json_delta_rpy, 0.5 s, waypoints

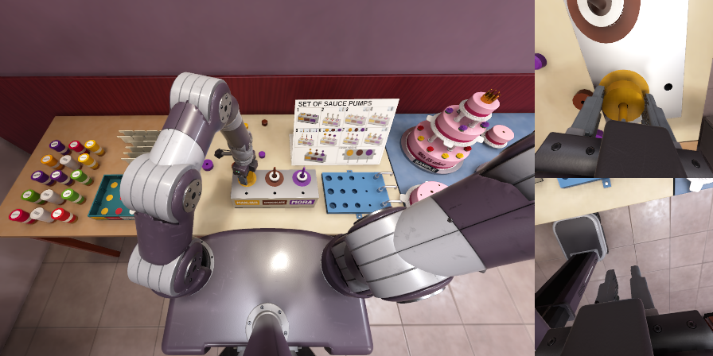R 138 -415 317, 0 0 -100, 0 -100 0, 21. L 414 79 137, 0 -1 -100, -93 35 0, 53. Base. Head 0 62. Camera 5 -4 884, 47 0 -88, 0 -100 0

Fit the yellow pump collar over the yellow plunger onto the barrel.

{"right": {"position": {"x": 0.4, "y": 0.7, "z": 0.2}, "rotation": {"roll": -0.1, "pitch": 0.0, "yaw": 0.0}}, "left": {"position": {"x": 0.0, "y": 3.3, "z": -0.7}, "rotation": {"roll": 0.0, "pitch": 0.0, "yaw": -58.6}, "grip": 0.52}, "base": {"forward": 0.1, "left": 0.1, "turn_left": 0.0}}
